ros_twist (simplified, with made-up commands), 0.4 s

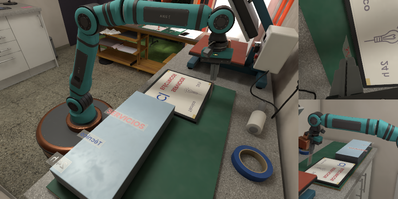R 845 -156 132, 17 -6 -98, -93 33 -18, 0. Camera 652 -794 474, -9 77 -63, 99 16 5

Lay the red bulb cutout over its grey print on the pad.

twist: {linear: {x: -0.055, y: 0.020, z: -0.023}, angular: {x: 0.00, y: 0.00, z: 0.00}}
gripper: {position: 0.000}
